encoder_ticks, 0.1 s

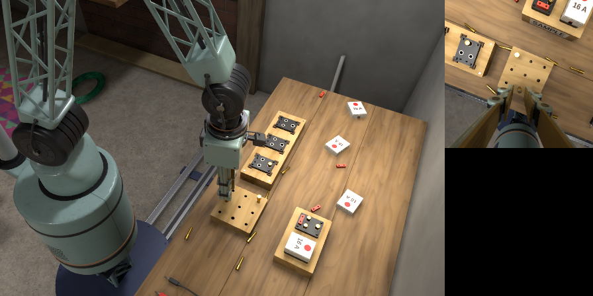R joints 73 15 140 2 25 0, 171 -435 90, 2 -1 -100, -96 -27 -1, 27. Torso joints 50. Base. Camera -320 -694 886, 58 32 -75, 49 -87 0
2874,2220,3636,2069,2329,2048,27,50,0,0,2048

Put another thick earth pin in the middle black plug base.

2869,2225,3636,2048,2330,2073,27,50,0,0,2048
